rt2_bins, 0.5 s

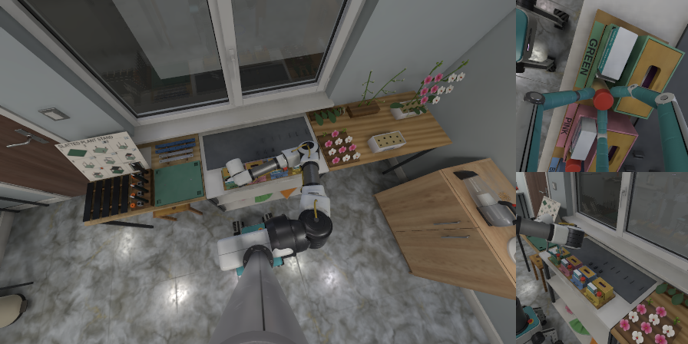R 433 21 847, 16 0 -99, 97 -16 16, 25, tips 0 -18 199, 17 10 200, -16 10 200. Base. Camera 37 -18 1929, 35 -8 -93, -22 -97 0

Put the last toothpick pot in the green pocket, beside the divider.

0 128 128 124 128 128 128 240 128 128 128 128 128 128 128 128 128 128 128 128
